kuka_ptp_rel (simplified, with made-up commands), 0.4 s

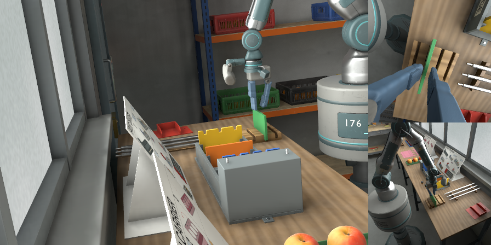R joints 68 26 133 0 21 75, 175 -363 964, 1 -1 -100, 59 -81 1, 17. Torso joints 272. Base. Camera 1727 211 1343, -84 -48 -24, -47 88 -11

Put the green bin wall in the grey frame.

PTP_REL {A1 -0.15, A2 4.25, A3 -0.14, A4 -0.48, A5 -3.53, A6 0.68}
